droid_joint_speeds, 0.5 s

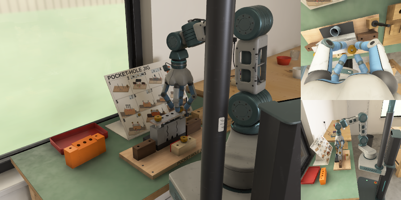R joints 42 -70 -4 117 0 67 152, 444 30 151, 0 0 -100, -55 -84 0, 40, tips 0 -30 158, 29 0 158, 0 29 158, -29 0 158. Torso joints 585. Base. Camera -545 454 609, 89 -27 -37, -31 -95 -4

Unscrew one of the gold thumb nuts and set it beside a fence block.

[0.00, 0.00, 0.03, 0.04, 0.00, -0.07, 0.00, 0.76, 0.000, 0.005, 0.000, -0.006, 0.000, 0.000, 0.000, -0.006, 0.000, 0.006, 0.000, 0.000, 0.000, 0.000, 0.000, 0.000]
